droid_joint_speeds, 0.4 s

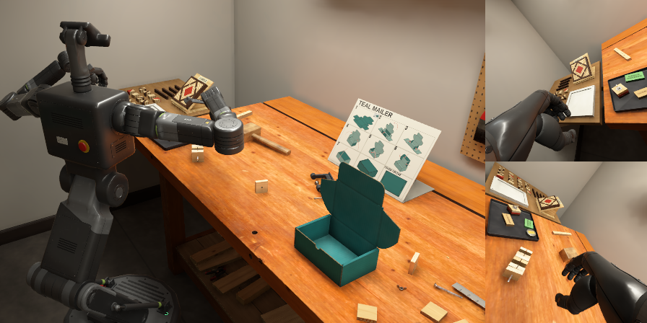R joints 69 89 -63 133 69 -53 33, 393 -306 195, 17 3 -99, 94 30 17, 35, tips 15 22 125, 21 72 126, 4 72 126, -12 73 122, -27 75 109. L joints 29 68 -2 132 57 -85 39, 417 333 261, 26 -1 -96, -96 0 -26, 26, tips 15 -26 124, 21 -67 125, 4 -67 125, -12 -67 121, -27 -70 109. Torso joints 347. Base. Camera -1102 -1168 934, 79 40 -46, 45 -89 0

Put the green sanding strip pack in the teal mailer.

[0.02, -0.85, -0.07, -0.29, -0.40, -0.34, -0.08, 0.14, 0.000, -0.045, 0.000, 0.000, 0.046, 0.000, 0.000, 0.043, 0.000, 0.000, 0.046, 0.001, -0.001, 0.040, -0.007, -0.01, 0.00, 0.01, 0.01, 0.00, 0.00, 0.00, 0.72, 0.000, 0.000, 0.000, 0.000, 0.000, 0.000, 0.000, 0.000, 0.000, 0.000, 0.000, 0.000, 0.000, 0.000, 0.000, 0.000, 0.000, 0.000, 0.000]
